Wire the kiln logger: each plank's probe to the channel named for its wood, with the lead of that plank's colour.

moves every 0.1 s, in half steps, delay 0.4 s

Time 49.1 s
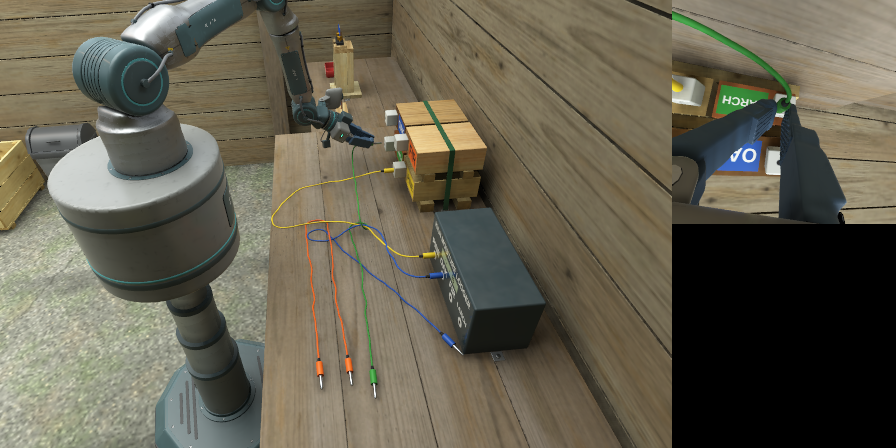C539 R524679572581556518487487598011e454551533

R525496500
R521496499
R517494500
hold
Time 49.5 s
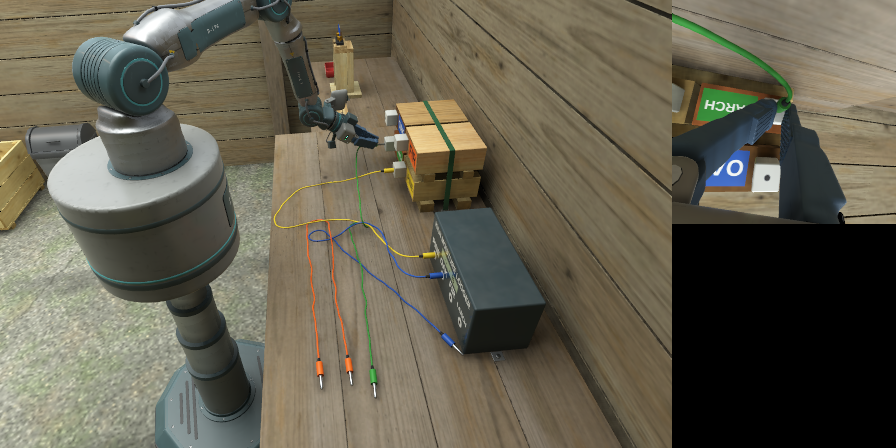C539 R529681576580556519486486598011e455557533

hold
R514498500
R517498500
hold
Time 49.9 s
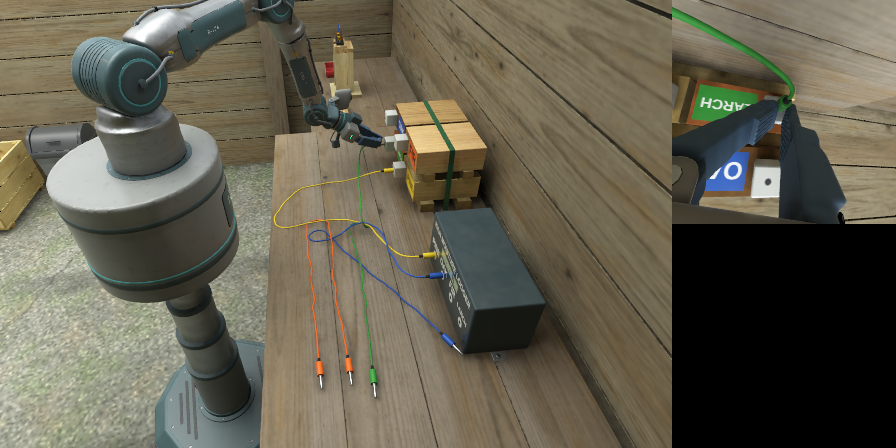C539 R531681576580557519486487598009e457557532

R517498500
R497512503501498504500
hold
hold
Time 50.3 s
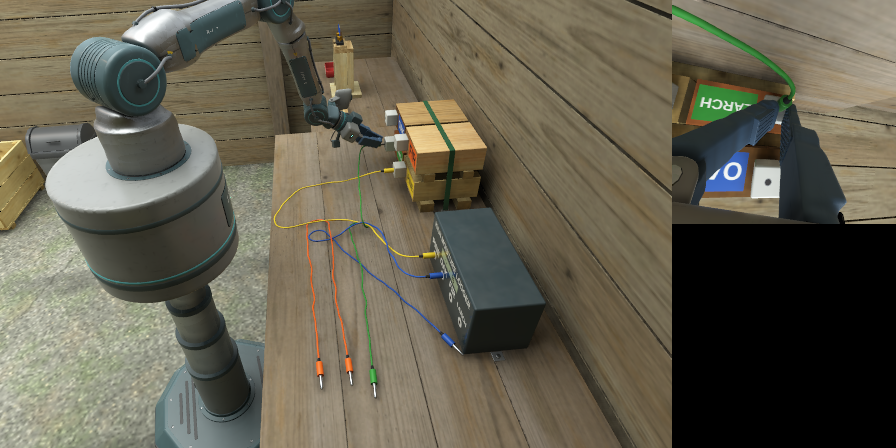C539 R532681576580557519486487598009e457557532

hold
hold
R496500496500500503515
hold
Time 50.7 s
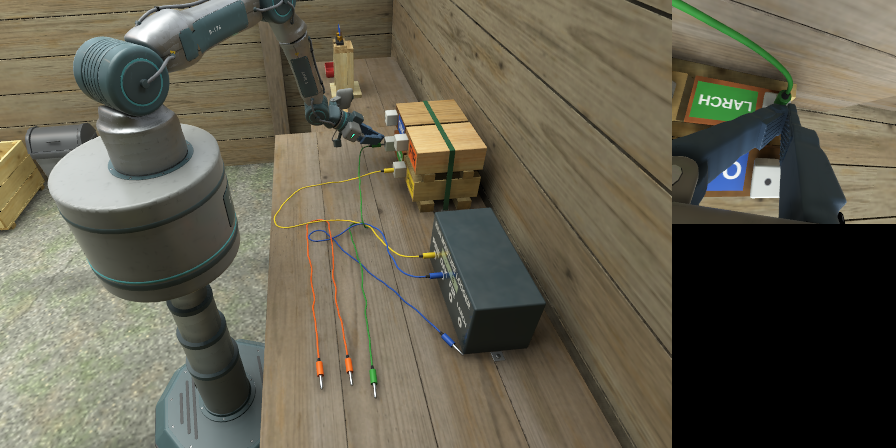C539 R533681576580556519486487598000e457557532

hold
hold
hold
hold
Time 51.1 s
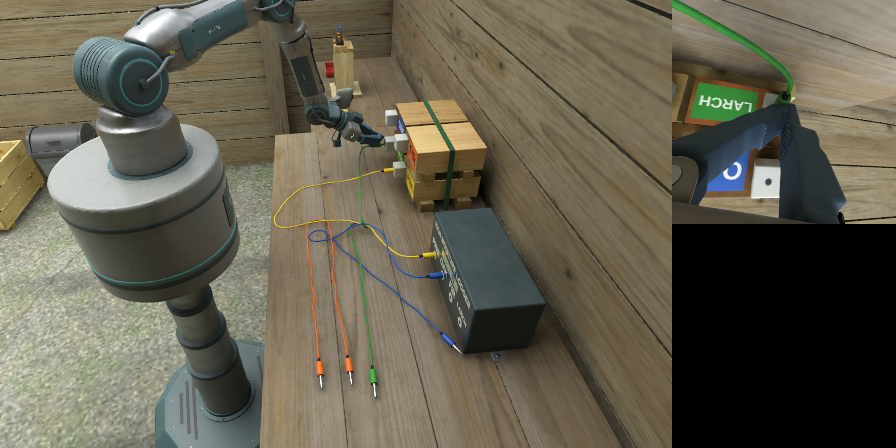C539 R532681576580557519486487598000e457557532

R496494499501500499504
hold
R497498497
R480506497500504500500
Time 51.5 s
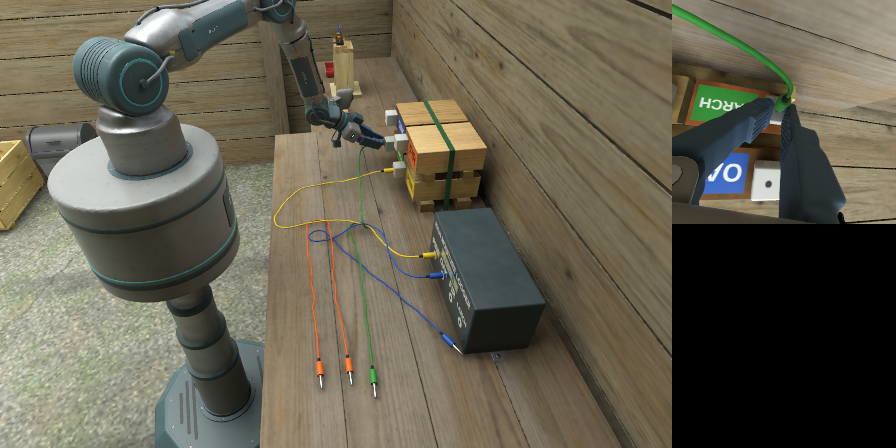C539 R532682576579558519486487598015e457557532

R459514498500508500500
R462512501
R483504497500504500500
hold
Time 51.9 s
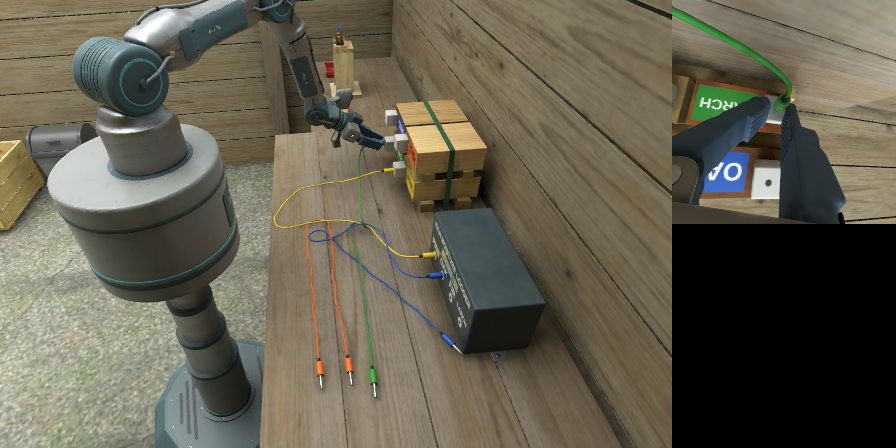C539 R532682576580557519487486598019e457557532

R500496494500500500500
R499496496500500500481
hold
hold
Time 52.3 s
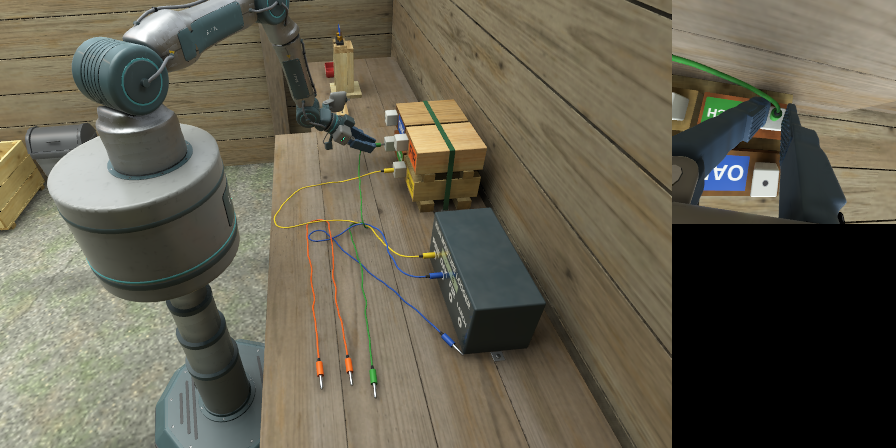C539 R526684576580557516491486599019e453559535

hold
hold
hold
R500498497
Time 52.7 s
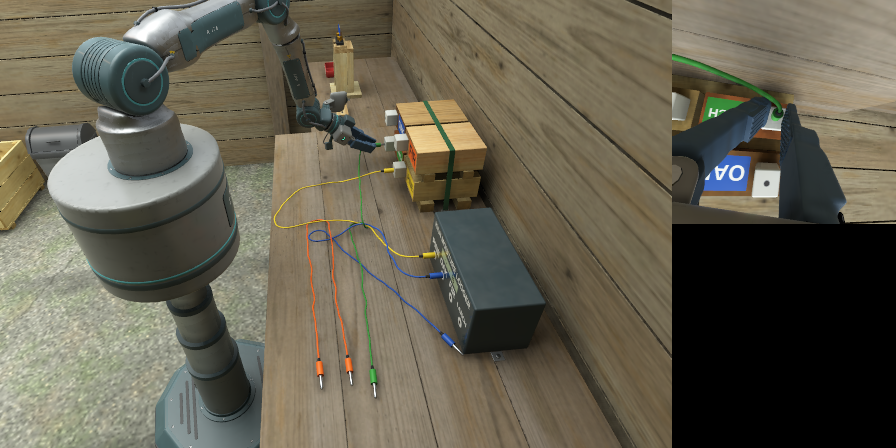C539 R526684575580558515491486599012e453559534

R511498497
R528498498
R541498499
R554496501
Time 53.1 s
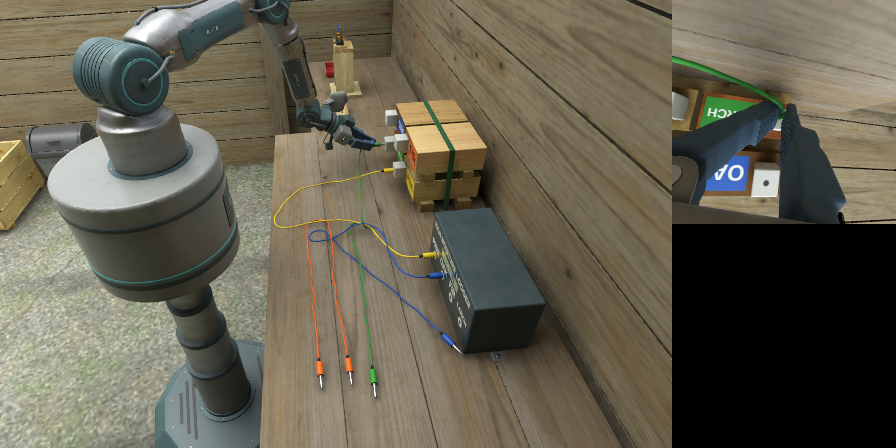C539 R526684576580557516490486599007e453558534

R555496502
R547498502
hold
hold
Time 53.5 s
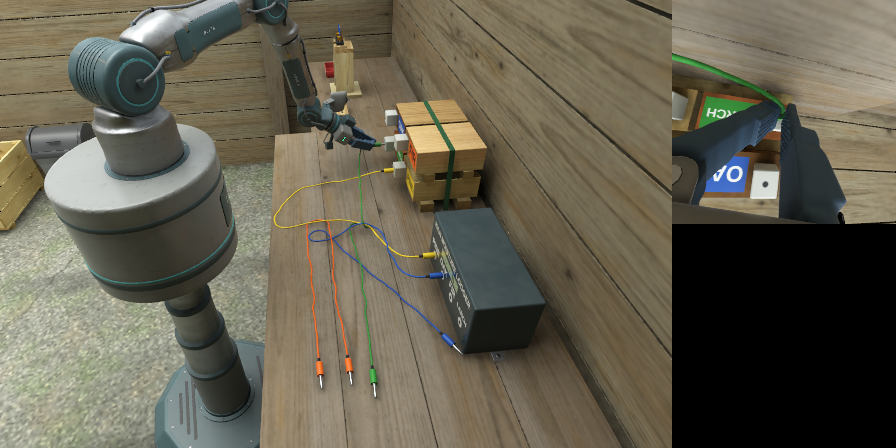C539 R526684576579559516489487599007e454559534

R534498501
R540498501
R542498501
hold
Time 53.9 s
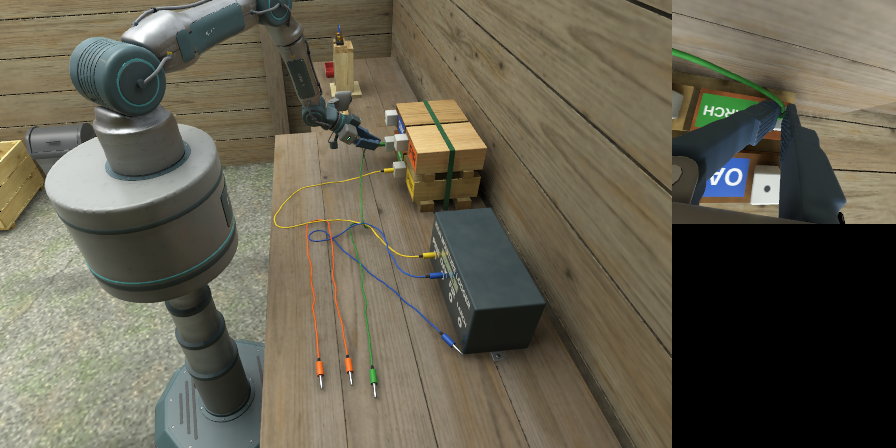C539 R530684576579559516490487599008e456559533

R541498502
hold
hold
R547498502
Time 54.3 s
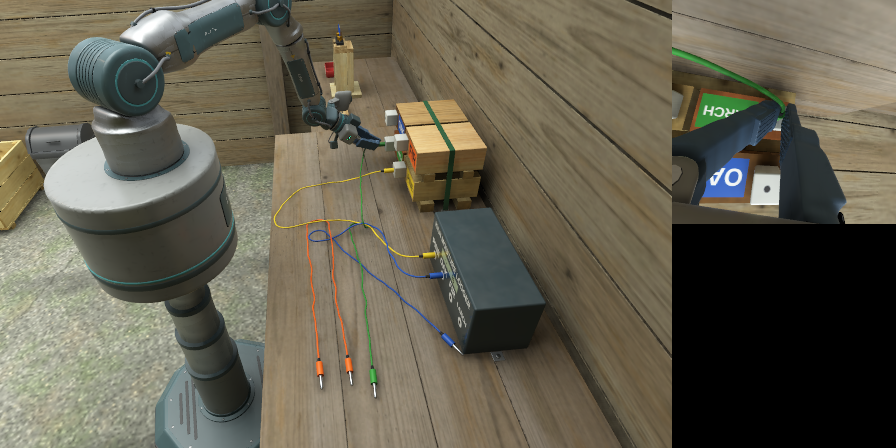C539 R530684575579559516489487599007e456559532

R552498502
R504500499500500500500
hold
R504502499
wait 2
R544500499501504496500
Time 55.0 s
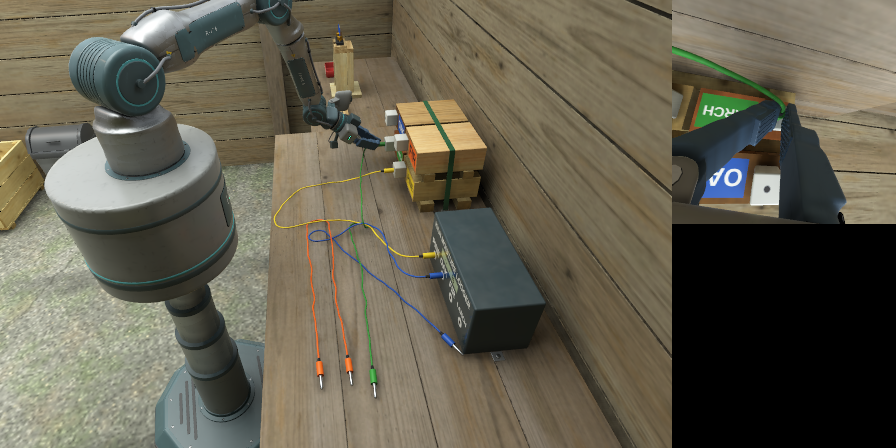C539 R530684576579560517489487599007e456559532

R575498503504508493500
R581498506
R510506502499500501500 B500500500
R507506502
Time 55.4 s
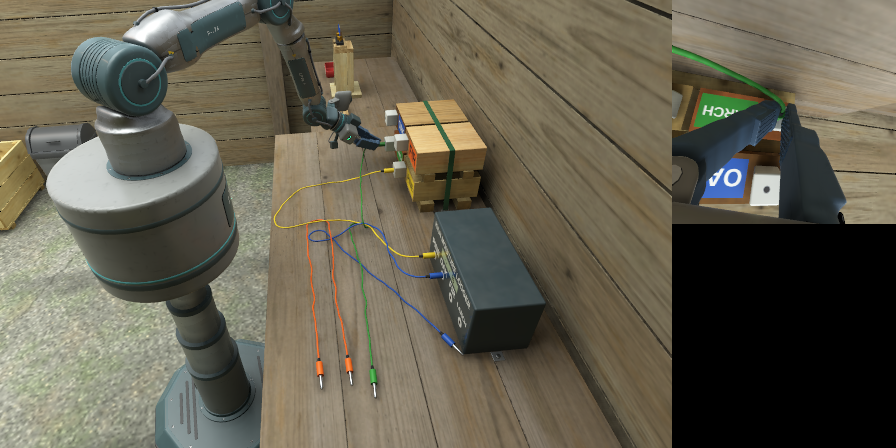C539 R530684575579560517489488599007e456558533

hold
hold
R513506499501502499500
hold
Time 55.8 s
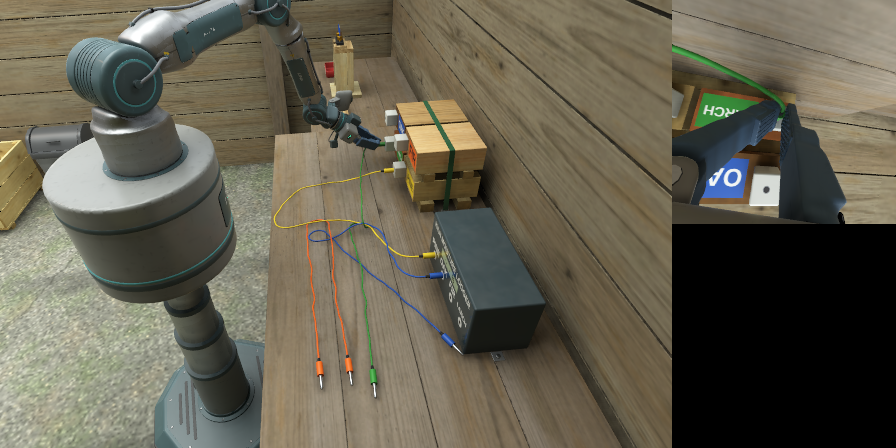C539 R530684576578560516489488599008e456559532

R510504499
R507502499
R506500497
R503500497
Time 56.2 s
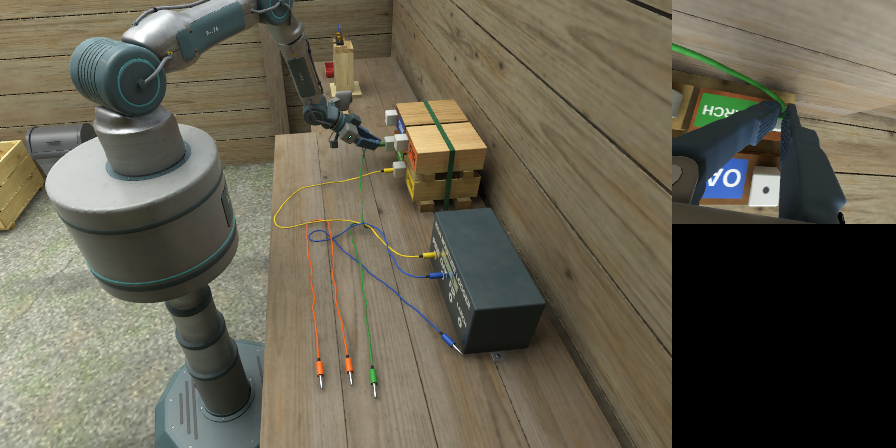C539 R530684575578560516489488599007e456559532

hold
R501500499
R500500497
hold
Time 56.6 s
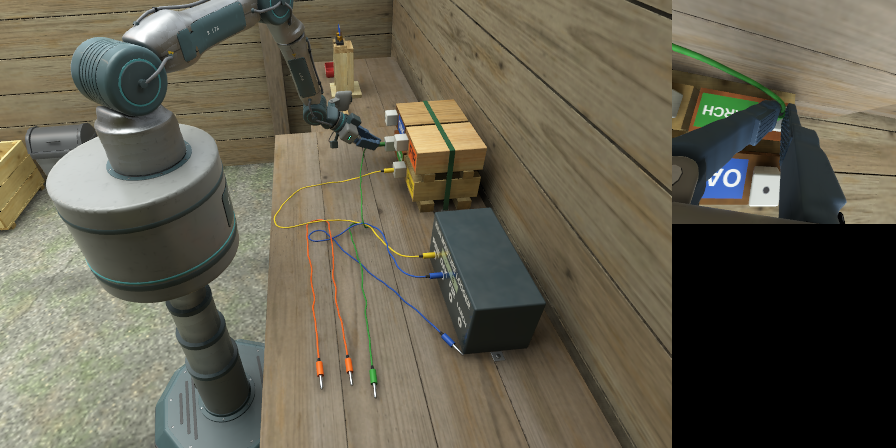C539 R530684575578560516489488599007e456558532

R501500499500502500514
R503500497
hold
hold
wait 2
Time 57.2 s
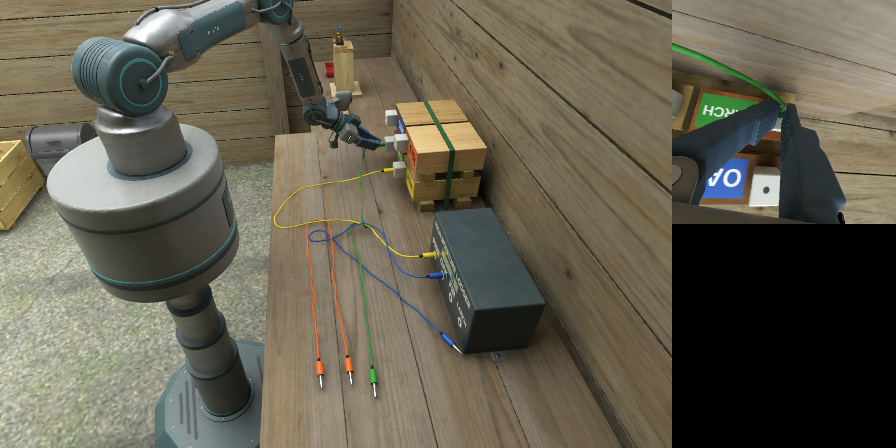C539 R530684575578560516489488599008e456558533

hold
hold
R478472488501500501479
R460450472
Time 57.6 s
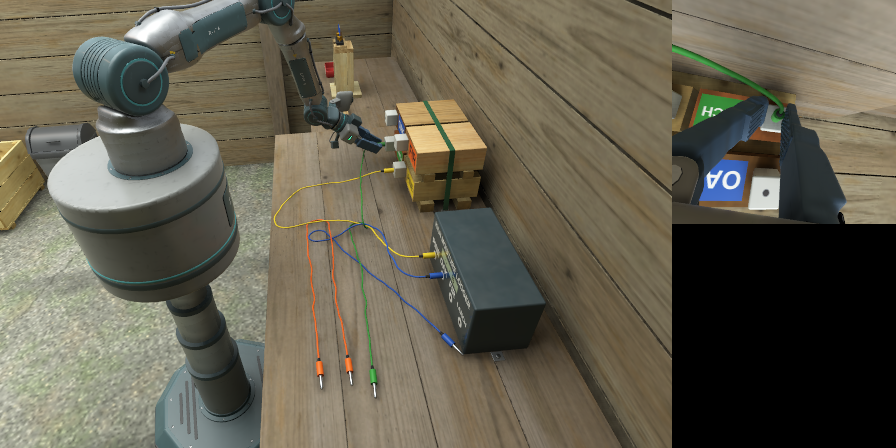C539 R531684576578560516489488599022e456559532

R460452436500500503500
R472468405497500506500
R485480389496500507500
R489484385496500510500
R491486384497502511500
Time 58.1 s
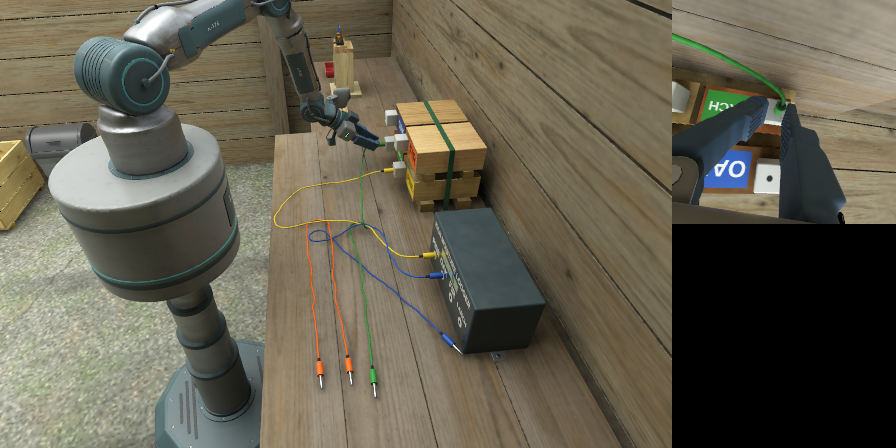C539 R527680573578561516489488599019e455552532

R494488384497502511500
R497492384497500511500
R501494385496500513500
R502496384496502513500
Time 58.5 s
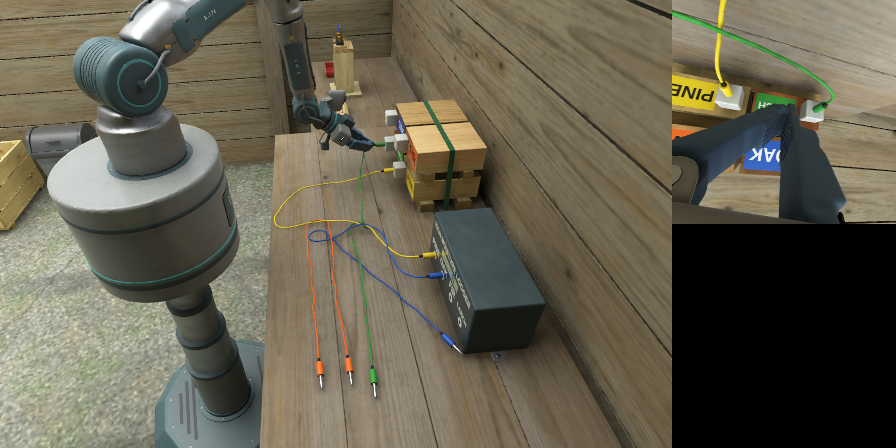C539 R523675552575565515489489599000e460540525

R504496385497502511500
R505498384497500511500
R509500386497500511500
R509502386496502510500
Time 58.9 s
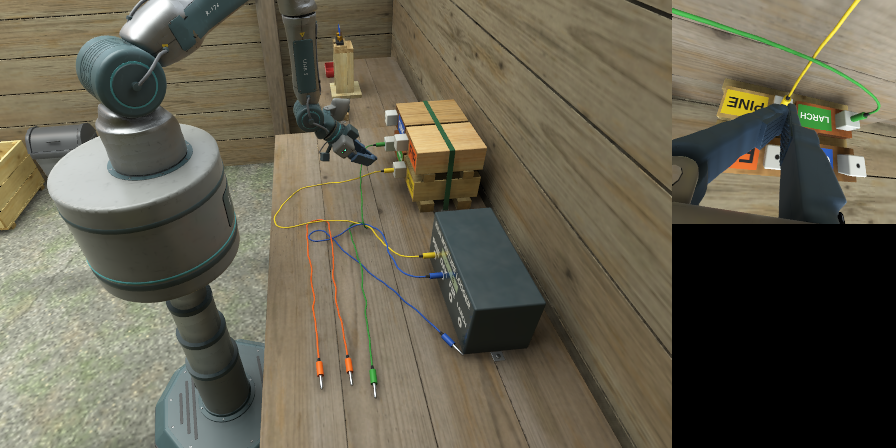C539 R522673528569571514490490599000e469532511

R509502386497502508500
R511500387496500507500
R513502387497500506500
R515504389497502503500
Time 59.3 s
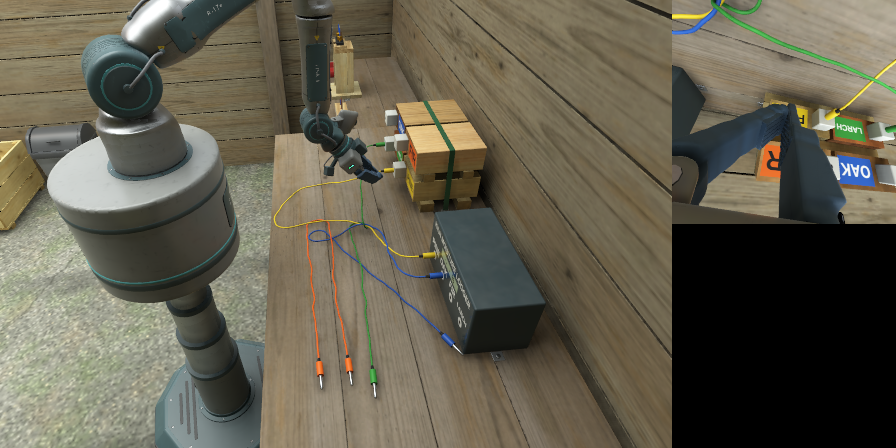C539 R524673503562577512491492599000e479528493

R518508389497502503500
R519510390496502501500
R519510390
R520512391
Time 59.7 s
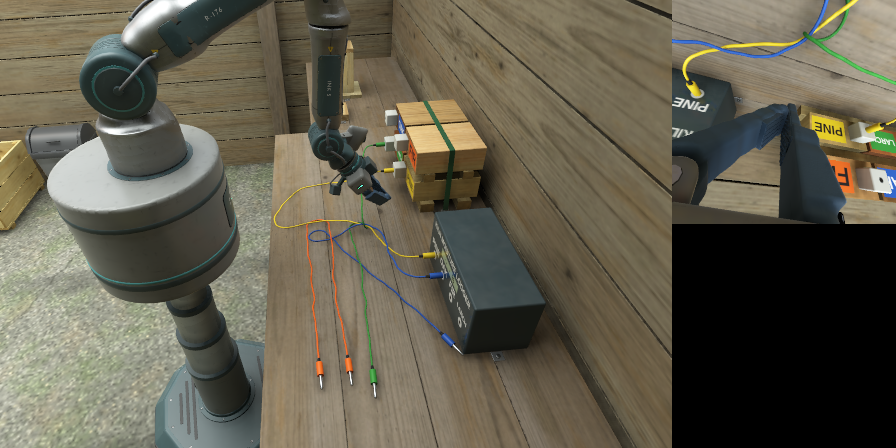C539 R527674479558581510491494599000e486527471

R523514392497502500500
R525516393496502499500
R527516396
R527520396497502500500
